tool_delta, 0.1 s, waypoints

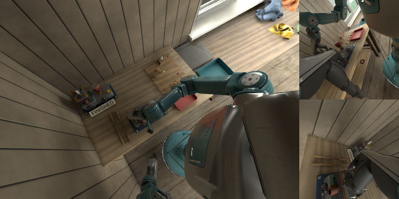R -106 812 178, -2 100 1, -98 -2 22, 3, tips 17 33 106, 18 59 107, 6 44 65. L -4 820 -69, 0 100 0, -5 0 -100, 64, tips 15 7 124, 15 -100 125, 7 -44 75. Base. Camera 993, -3 94 35, 100 3 0

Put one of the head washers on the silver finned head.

R500500499501501500497t500503498i501496498m500500500 L499500500500500500499t500500500i500499500m500500500 B500500500
